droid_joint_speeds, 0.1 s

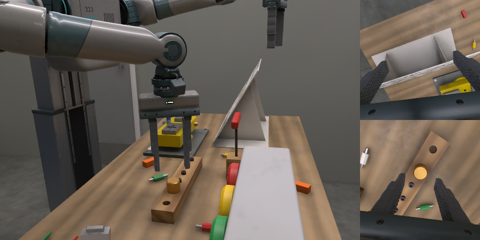R joints 80 54 -94 102 -98 79 -75, 588 -332 96, -1 1 -100, -83 -56 0, 58. L joints 102 31 -92 76 99 -97 46, 706 217 339, 0 0 -100, 0 -100 0, 128. Torso joints 777. Base. Camera 915 -899 387, -45 85 -27, 89 46 -4

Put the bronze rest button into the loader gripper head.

[-0.03, 0.01, 0.00, -0.02, -0.01, -0.04, -0.05, 0.55, 0.00, 0.00, 0.00, 0.00, 0.00, 0.00, 0.00, 0.00, 0.000, 0.000, 0.000, 0.00]
